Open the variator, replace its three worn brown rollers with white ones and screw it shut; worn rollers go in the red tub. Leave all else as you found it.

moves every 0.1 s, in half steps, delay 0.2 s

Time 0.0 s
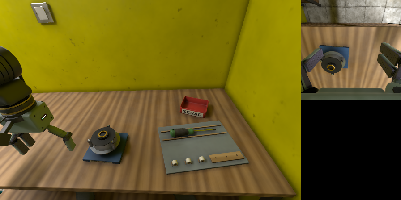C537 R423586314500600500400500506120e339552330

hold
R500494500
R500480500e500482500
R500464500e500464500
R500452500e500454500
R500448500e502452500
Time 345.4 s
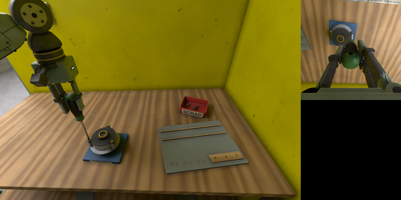C537 R435567340500600500400500495031e380540277

R498500500500388500500e498502500
R498500498500386500500e498504500
R498500498500386500500e498502498
R498498498500384500500e499496496
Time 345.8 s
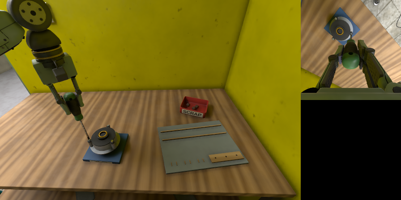C537 R435566340500600500435500424031e380539277

R498500498500384500500e498502498
R500500498500384500500e498504500
R500500498500382500500e500500498
R500500498500386500500e500500498
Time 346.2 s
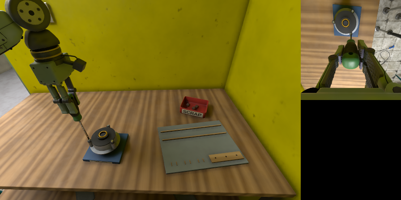C537 R434566340500600500527500404031e380539276

R500500498500386500500e498502500
R502498498500386500500e500500500
R502500498500384500500e500498498
R502500498500386500500e500500500
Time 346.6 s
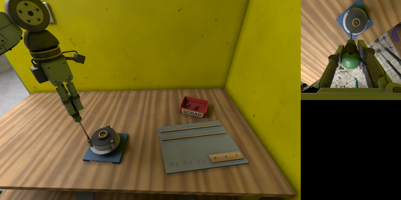C537 R435566339500600500591500458031e380539276

R502500500500384500500e500500502
R502500500500384500500e502500502
R502500500500384500500e502498500
R502498500500384500500e500500502
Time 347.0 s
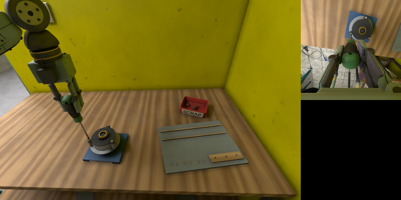C537 R435566339500600500591500542031e380539276

R502498502500382500500e500500502
R502502502500384500500e502500502
R502504502500394500500e500504502
R500508500500432500500
